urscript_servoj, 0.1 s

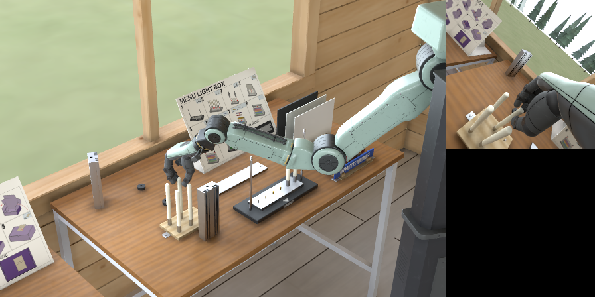R joints -68 36 70 -16 -69 23, 386 676 170, 5 4 -100, 70 72 6, 19, tips 20 37 148, 31 75 150, 8 75 149, -13 48 80. Torso joints 775. Base. Camera -1341 904 1344, 84 -18 -52, -21 -98 -1
servoj([-1.1936, 0.6293, 1.2237, -0.2761, -1.2002, 0.4043])
rq_move(213)
set_thumb([0.020, 0.037, 0.148])
set_index([0.031, 0.075, 0.150])
set_middle([0.008, 0.075, 0.149])
set_ring([-0.013, 0.048, 0.080])
set_torso([0.775])
set_base([0.000, 0.000, 0.0000])

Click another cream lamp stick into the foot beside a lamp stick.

servoj([-1.1937, 0.6269, 1.2250, -0.2765, -1.1977, 0.4054])
rq_move(228)
set_thumb([0.020, 0.040, 0.148])
set_index([0.031, 0.070, 0.150])
set_middle([0.008, 0.071, 0.149])
